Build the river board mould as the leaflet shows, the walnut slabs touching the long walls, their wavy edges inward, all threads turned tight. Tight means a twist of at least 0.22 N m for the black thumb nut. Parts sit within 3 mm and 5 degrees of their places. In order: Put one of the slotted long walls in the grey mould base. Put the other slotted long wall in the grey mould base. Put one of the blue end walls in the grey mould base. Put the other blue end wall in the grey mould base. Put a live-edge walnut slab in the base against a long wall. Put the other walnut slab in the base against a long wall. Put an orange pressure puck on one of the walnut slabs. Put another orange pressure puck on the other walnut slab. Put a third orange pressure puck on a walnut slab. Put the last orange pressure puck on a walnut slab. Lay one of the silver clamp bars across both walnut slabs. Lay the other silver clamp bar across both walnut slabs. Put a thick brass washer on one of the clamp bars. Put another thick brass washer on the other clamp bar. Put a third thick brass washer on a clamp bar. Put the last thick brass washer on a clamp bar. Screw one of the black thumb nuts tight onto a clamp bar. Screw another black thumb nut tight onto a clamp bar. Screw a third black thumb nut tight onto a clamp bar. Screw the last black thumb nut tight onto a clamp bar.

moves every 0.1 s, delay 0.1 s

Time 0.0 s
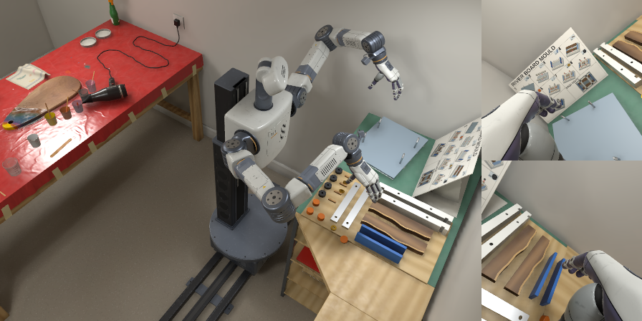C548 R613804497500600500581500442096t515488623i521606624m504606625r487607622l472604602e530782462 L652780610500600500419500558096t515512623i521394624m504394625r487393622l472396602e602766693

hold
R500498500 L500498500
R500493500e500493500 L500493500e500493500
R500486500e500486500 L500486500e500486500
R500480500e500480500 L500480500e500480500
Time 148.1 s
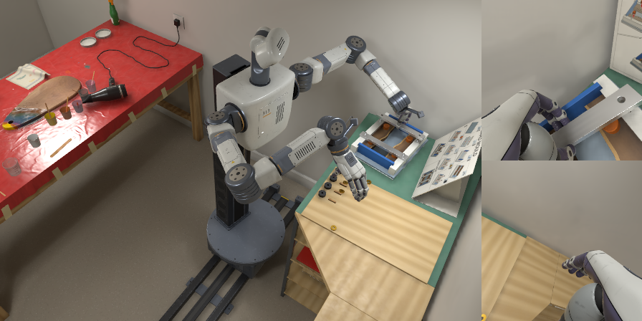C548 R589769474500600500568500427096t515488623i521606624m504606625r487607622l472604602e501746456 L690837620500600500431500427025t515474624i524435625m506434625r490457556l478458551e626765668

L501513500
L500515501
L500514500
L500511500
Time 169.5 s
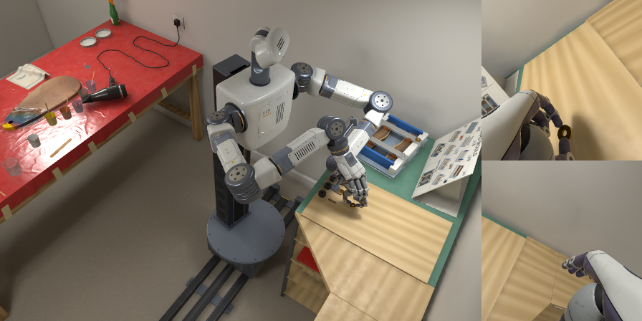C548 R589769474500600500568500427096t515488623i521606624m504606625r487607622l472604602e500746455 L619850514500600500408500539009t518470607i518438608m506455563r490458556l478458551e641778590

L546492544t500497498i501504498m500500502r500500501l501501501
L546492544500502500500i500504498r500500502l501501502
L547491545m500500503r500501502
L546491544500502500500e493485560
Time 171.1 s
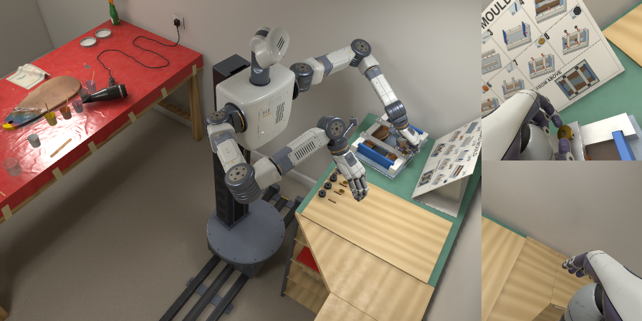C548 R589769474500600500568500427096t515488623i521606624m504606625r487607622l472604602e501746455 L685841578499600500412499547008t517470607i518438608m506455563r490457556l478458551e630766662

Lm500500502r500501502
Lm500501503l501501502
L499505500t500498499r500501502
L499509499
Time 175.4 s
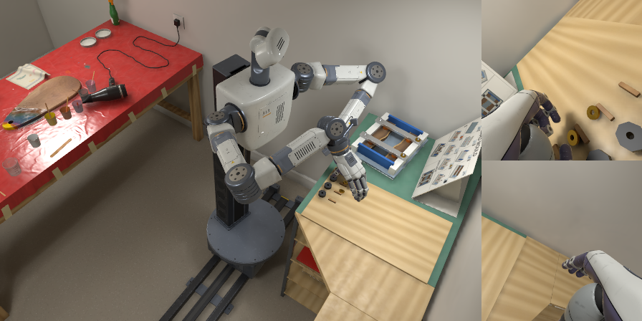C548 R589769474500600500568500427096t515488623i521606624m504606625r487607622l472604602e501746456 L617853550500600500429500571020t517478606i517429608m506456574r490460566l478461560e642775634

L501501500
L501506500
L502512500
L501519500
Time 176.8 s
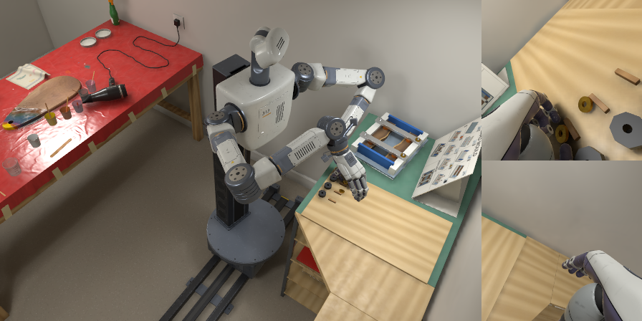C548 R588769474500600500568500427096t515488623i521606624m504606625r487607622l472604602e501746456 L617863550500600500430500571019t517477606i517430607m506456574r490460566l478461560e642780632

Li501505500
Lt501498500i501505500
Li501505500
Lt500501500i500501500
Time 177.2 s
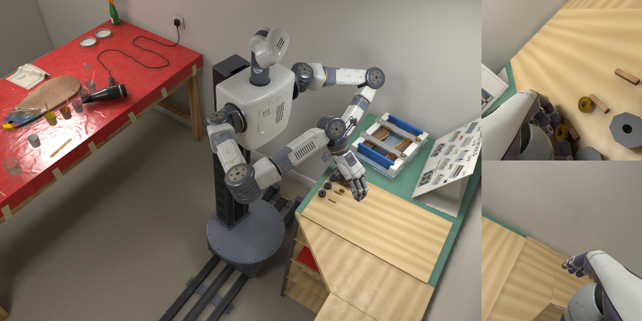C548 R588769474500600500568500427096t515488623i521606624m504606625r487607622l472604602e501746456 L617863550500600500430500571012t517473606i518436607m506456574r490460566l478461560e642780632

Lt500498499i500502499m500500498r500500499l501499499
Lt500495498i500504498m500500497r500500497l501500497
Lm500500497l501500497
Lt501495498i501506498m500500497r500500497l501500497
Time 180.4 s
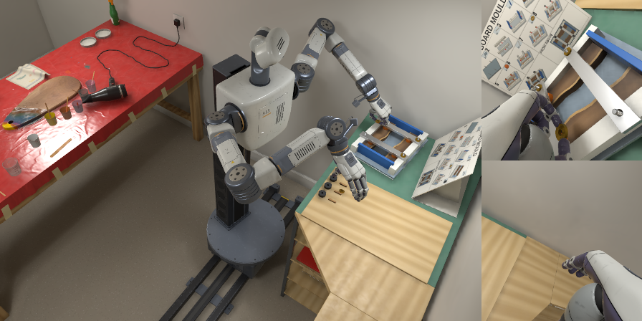C548 R589769474500600500568500427096t515488623i521606624m504606625r487607622l472604602e500746455 L665837627516597520427497568009t517470606i518437607m506455563r490457556l478458551e592757691

L520511530e502496499
L511514518501500499500e503501499
L504510507e503501499
Le502502499
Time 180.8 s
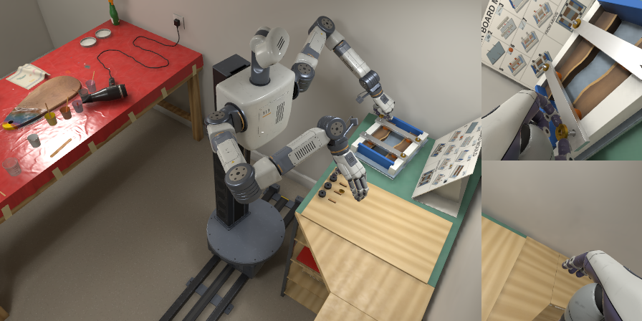C548 R589769474500600500568500427096t515488623i521606624m504606625r487607622l472604602e501746455 L672841639517596523427497568009t517470606i518437607m506455563r490457556l478458551e592754691

hold
hold
L500505499501500499500
L501509498502500499500
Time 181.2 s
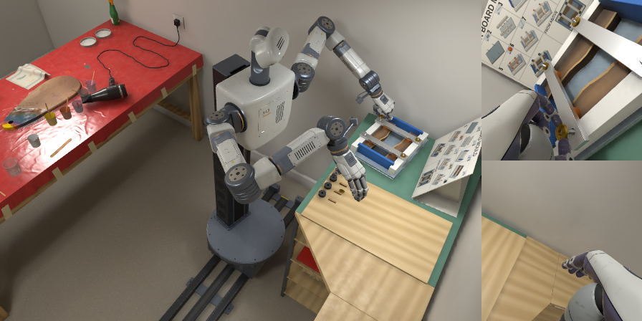C548 R588769474500600500568500427096t515488623i521606624m504606625r487607622l472604602e501746455 L673841639518596523427497568009t517470606i518437607m506455563r490457556l478458551e592755691

L501511498
L500509500
L500505500
hold
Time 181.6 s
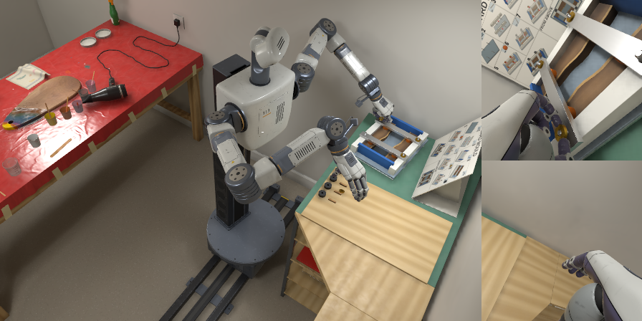C548 R589769474500600500568500427096t515488623i521606624m504606625r487607622l472604602e501746455 L673845638518595525427496568009t517470606i518438607m506455563r490457556l478458551e594757691

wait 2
Lt500498499i500503499
Lt500501500i500501500
Lt500502500i500498500
L500499500t500505500i500496499
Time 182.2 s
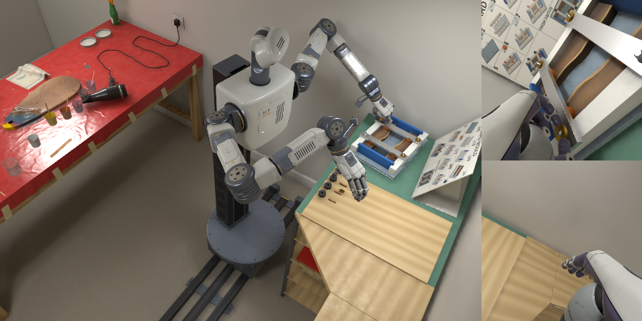C548 R589769474500600500568500427096t515488623i521606624m504606625r487607622l472604602e501746455 L673846638518595525427496568009t517471607i518437607m506455563r490457556l478458551e594757691

L500498500t499508501i499492500m500501503r500501502l500501501
L499496500t499506500m500501506r500501504l500502504
L497489497t499502500m500500507l500501503
L494481491m500500506r500503504l501501505
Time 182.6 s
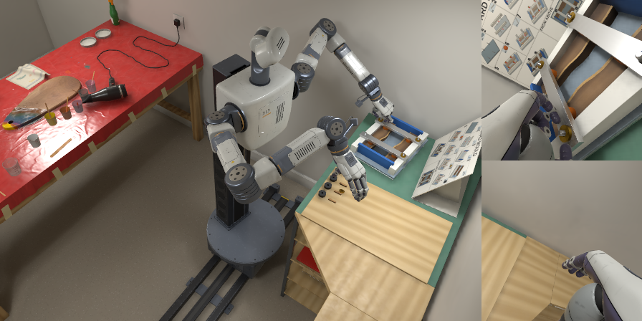C548 R589769474500600500568500427096t515488623i521606624m504606625r487607622l472604602e501746455 L673845638518595525427496568020t516478607i517430607m506457566r490458558l478460553e594757691

L485479475498501501500m500500505r500502504l501501504
L474483459497502503500m500500504l501501504e500505500
L467493447496502504500r500500502l500500502e509510497
L465501442496502504500r500500502e519515492
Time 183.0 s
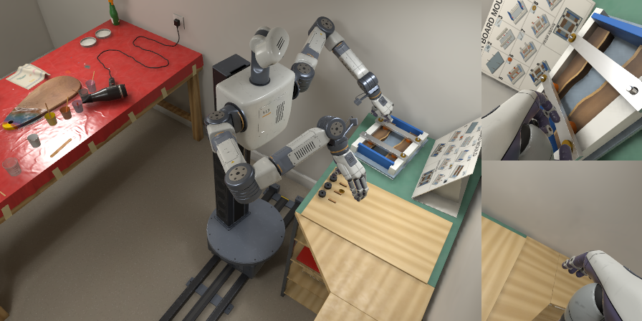C548 R588769474500600500568500427096t515488623i521606624m504606625r487607622l472604602e501746455 L667837629517596522428497569020t516478607i517429607m506457573r490461564l479461558e592756692

L464507441496502504500l500500501
L465509442496502504500r500499501
L463510441496502504500
L464511442496502503500
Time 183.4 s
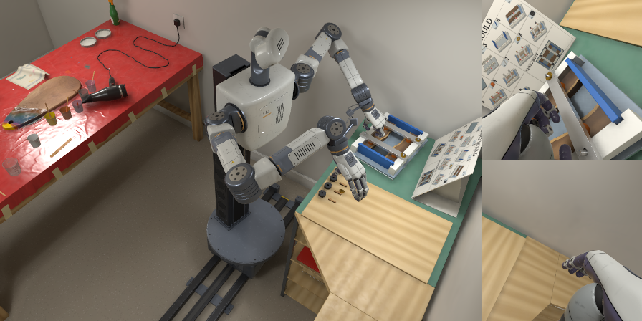C548 R589769474500600500568500427096t515488623i521606624m504606625r487607622l472604602e501746456 L652839604512598517430497571020t516478607i517429607m506456574r490460565l479461560e602761687

L463511442496502503500
L464510442496502504500
L464510441496502504500
L464510441496502504500e549509434
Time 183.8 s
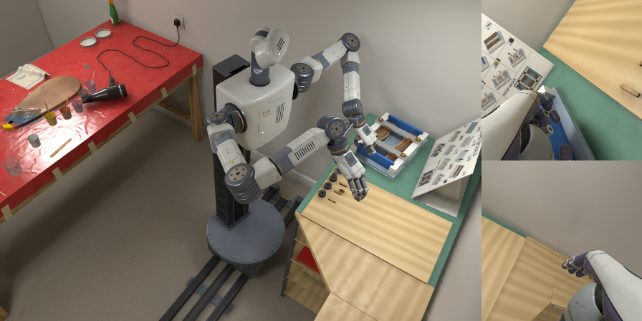C548 R588769474500600500568500427096t515488623i521606624m504606625r487607622l472604602e501746456 L637843580508599511432498573020t516478607i517429607m506456574r490460566l479461560e623766671

L464510442496502504500
L465510443496502503500
L464513445496502503500
L467513449496502503500e515519432
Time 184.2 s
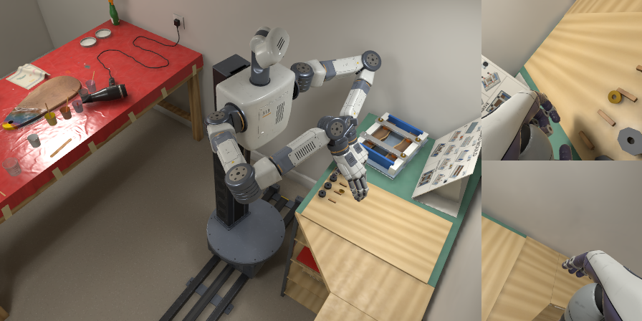C548 R589769474500600500568500427096t515488623i521606624m504606625r487607622l472604602e501746456 L622848556504600505434498575020t516478607i517429607m506456574r490460566l479461560e640771642

L475513462497501503500e507515448
L485511476498501501500
L493507489
L498502497499500500500
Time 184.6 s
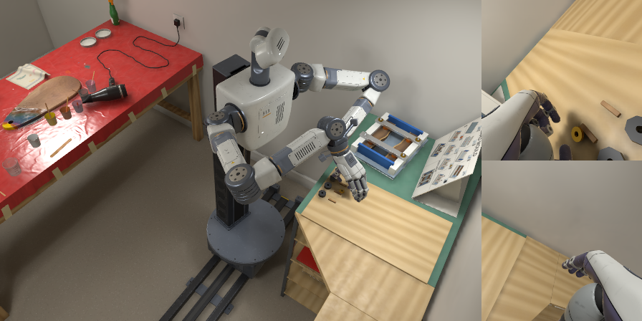C548 R588769474500600500568500427096t515488623i521606624m504606625r487607622l472604602e501746456 L611853539500600501436499576020t516478607i517429607m506456574r490460566l479461560e644777620

hold
hold
L500506500
L500513500499501501500
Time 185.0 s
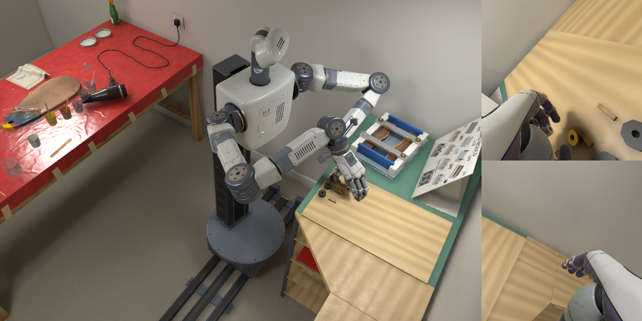C548 R589769474500600500568500427096t515488623i521606624m504606625r487607622l472604602e501746456 L611854538500600500436500576020t516478607i517429607m506456574r490460566l479461560e644778619

L500518500
L501520501
L500517501
L500512500
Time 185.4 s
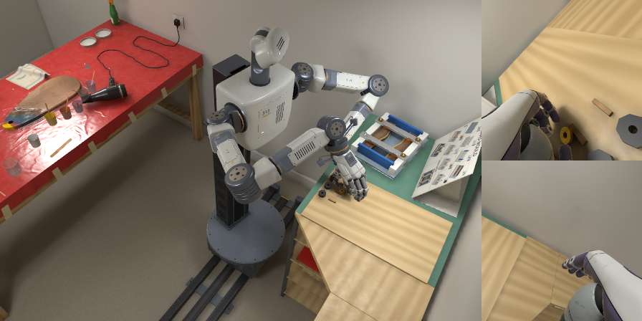C548 R588769474500600500568500427096t515488623i521606624m504606625r487607622l472604602e501746455 L611860538499600500436500577020t516478607i517429607m506456574r490460566l479461560e644782619

hold
Lt501500500
Lt501500500
hold
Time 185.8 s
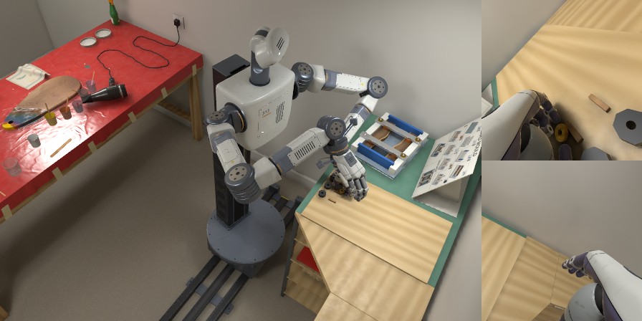C548 R588769474500600500568500427096t515488623i521606624m504606625r487607622l472604602e501746456 L611863538499600499436500577020t516478606i517429607m506456574r490460566l479461560e643783619

Lt501495500i500504501
hold
Li501504501
Li500505500
Lt500499500
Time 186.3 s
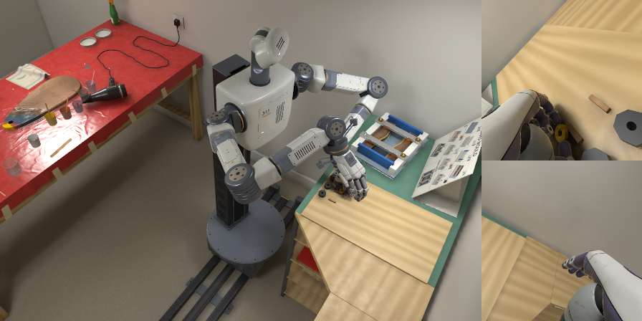C548 R588769474500600500568500427096t515488623i521606624m504606625r487607622l472604602e501746455 L611863538500600499436500577014t517473606i517433607m506456574r490460566l479461560e643783619

Lt500498500i500505500
Lt500497500i500504500
Lt500501500i500500501
Lt500499499i500502499m500500499l500500499
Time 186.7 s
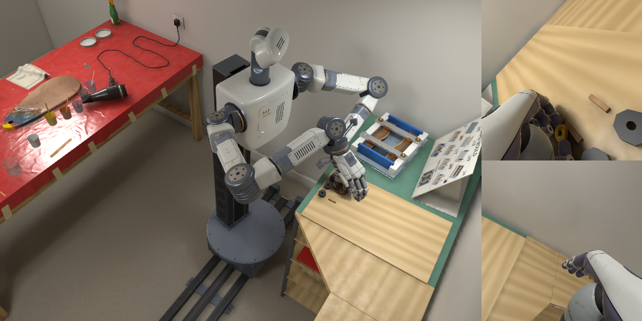C548 R588769474500600500568500427096t515488623i521606624m504606625r487607622l472604602e501746455 L611863538500600499436500577010t517472607i518437608m506456574r490460566l479461560e643783619

Lt501496498i501504498m500500497r500500497l500500497
Lt501494498l501500497
L500498500t501494498i501505498m500500497r500500497
L500494500t500495499i501506499m500500497r500500497l501499497
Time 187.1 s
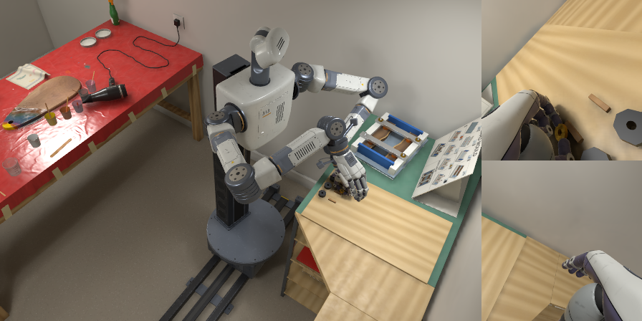C548 R589769474500600500568500427096t515488623i521606624m504606625r487607622l472604602e501746456 L611863538500600499436500577009t518471606i518437607m506456571r491460563l479461557e643783619

L500488500i501506498m500500497e502491500
L500484500m500500497r499500497l500500498
L500483500m500500497r499500497l500500498
L500484500
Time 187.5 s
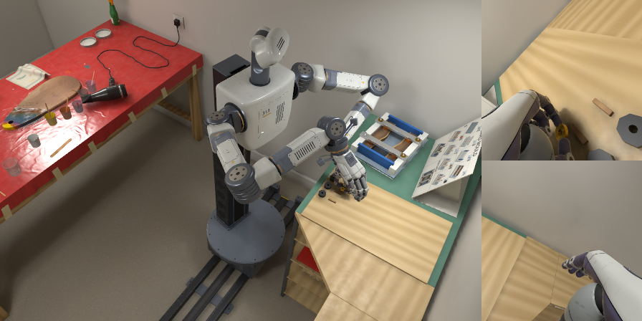C548 R588769474500600500568500427096t515488623i521606624m504606625r487607622l472604602e501746456 L611858538500600499436500577008t518470606i518437608m506456567r490460560l479460554e644781619

L500490500m500500497r500499498l500499498
hold
hold
Lm500499498r500499499l500499499
L501500501
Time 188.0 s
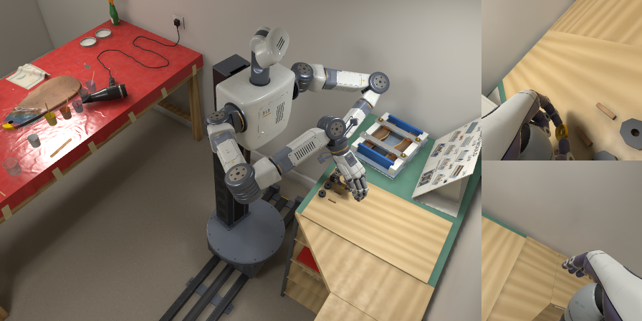C548 R589769474500600500568500427096t515488623i521606624m504606625r487607622l472604602e501746455 L611855538499600500436500577008t518470606i518437608m506456564r490459557l479459552e644779620

L504498508501501499500
L509495518501503498500r500499499
L516491531501505497500
L522488543502506496500
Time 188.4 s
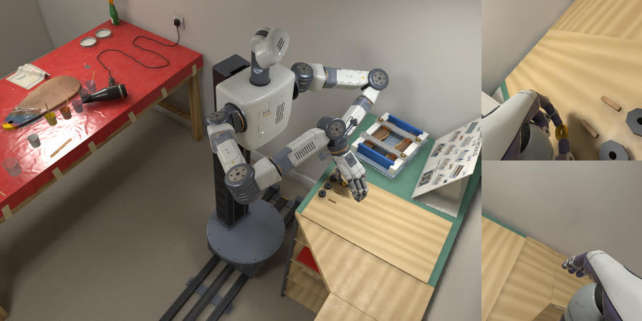C548 R588769474500600500568500427096t515488623i521606624m504606625r487607622l472604602e500746455 L613853543501600501438500579009t518470606i518437608m506455562r490458556l478458551e644777624

L526486551503508495500
L528485555503509495500
L528484556503509495500
L528484555503508495500
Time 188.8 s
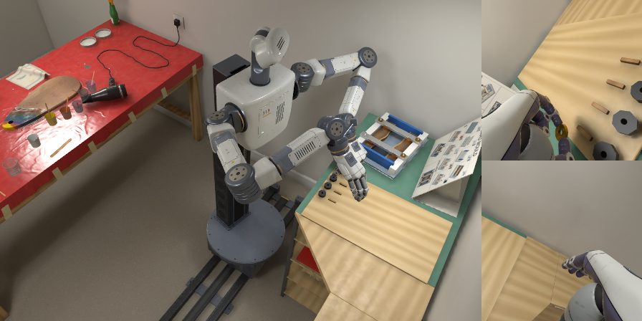C548 R589769474500600500568500427096t515488623i521606624m504606625r487607622l472604602e500746455 L624847564509600504448501585009t518470606i518437608m506455562r490458556l478458551e636770653

L529484556504508495500e440488567
L528485556504509495500e438491557
L528486555504509495500
L529488555504509495500
